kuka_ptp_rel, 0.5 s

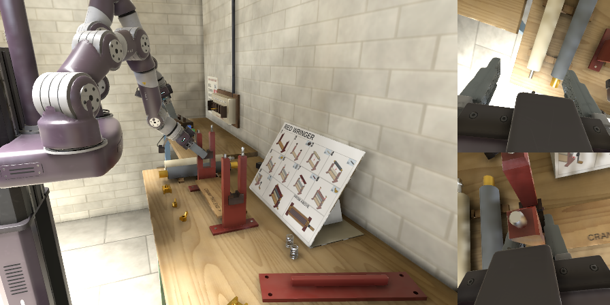R joints -59 52 17 91 78 -39 -27, 435 164 152, 73 0 -68, 0 -100 0, 31. L joints 31 17 -8 148 -31 0 7, 344 363 287, 33 20 -92, 15 -98 -16, 94. Torso joints 802. Base. Camera 184 -898 499, 31 90 -30, 95 -32 -1

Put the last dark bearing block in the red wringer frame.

R: PTP_REL {A1 0.01, A2 4.72, A3 1.22, A4 -3.80, A5 -2.54, A6 -0.51, A7 3.28}
R: GRIP(20.2)
